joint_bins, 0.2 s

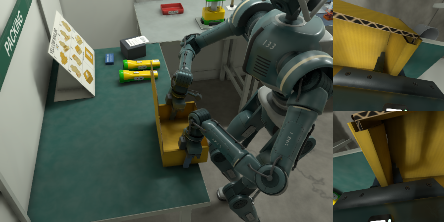R joints 49 29 -73 109 42 -97 71, 409 -96 819, 22 -8 -97, 0 100 -8, 20. L joints 40 40 -63 115 41 -96 60, 407 168 819, 22 8 -97, 2 100 8, 21. Torso joints 403. Base. Camera 603 864 1737, -13 -73 -67, -98 18 -1

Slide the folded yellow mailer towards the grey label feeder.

128 128 128 127 128 128 128 46 128 128 128 128 128 128 128 47 128 128 128 128
